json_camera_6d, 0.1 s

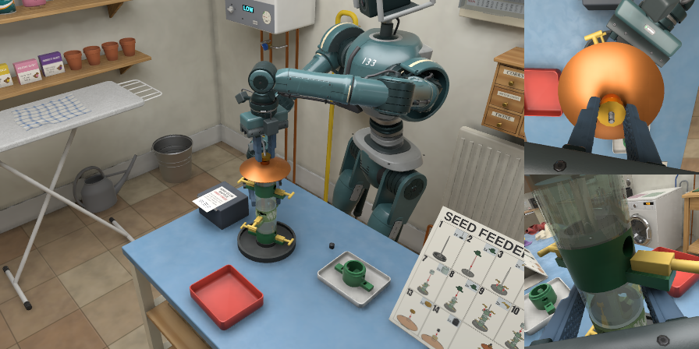R 10 70 1254, 11 67 -73, -99 8 -8, 57. L 7 -51 1180, 2 84 54, 88 -27 38, 27. Base. Camera 1788, -2 -84 -54
{"right": {"position": [0.010, 0.070, 1.254], "rotation": [-0.002, -0.735, -0.679, -0.994, 0.077, -0.080], "gripper": 0.057}, "left": {"position": [0.007, -0.051, 1.180], "rotation": [-0.470, -0.470, 0.747, 0.882, -0.272, 0.384], "gripper": 0.027}, "base": [0.000, 0.000, 0.000]}

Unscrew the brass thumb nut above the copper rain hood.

{"right": {"position": [0.010, 0.069, 1.254], "rotation": [-0.002, -0.735, -0.678, -0.994, 0.076, -0.080], "gripper": 0.049}, "left": {"position": [0.009, -0.051, 1.179], "rotation": [-0.851, -0.270, 0.451, 0.525, -0.474, 0.707], "gripper": 0.019}, "base": [0.000, 0.000, 0.000]}
